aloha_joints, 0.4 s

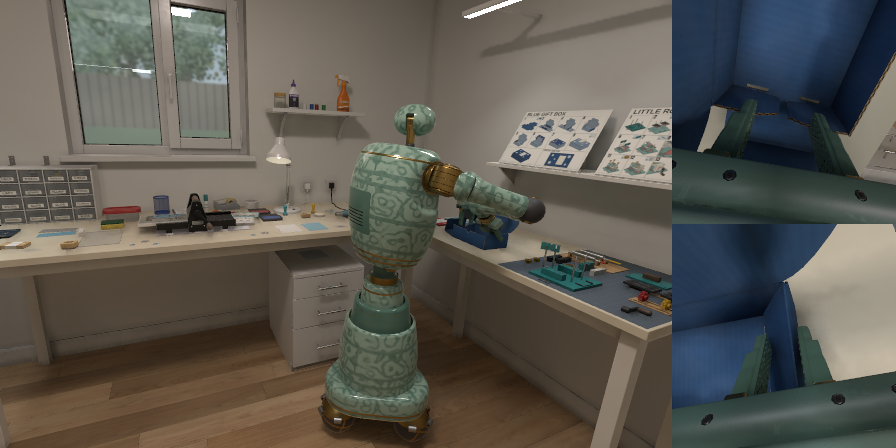R joints 80 34 -94 116 58 -96 120, 525 -105 52, 65 2 -76, 0 -100 -3, 27. L joints 84 22 -81 86 114 -114 9, 522 92 73, 0 1 -100, -100 2 0, 53. Torso joints 303. Base. Camera -795 -1231 501, 40 88 -26, 91 -40 4
[1.471, 0.388, -1.405, 1.501, 1.996, -1.995, 0.151, 0.49, 1.393, 0.587, -1.647, 2.023, 1.006, -1.678, 2.088, 0.25, 0.303, 0.000, 0.000, 0.000]

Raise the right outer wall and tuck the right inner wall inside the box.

[1.453, 0.386, -1.405, 1.490, 1.982, -1.984, 0.136, 0.49, 1.363, 0.567, -1.672, 2.002, 0.952, -1.729, 2.137, 0.25, 0.302, 0.000, 0.000, 0.000]
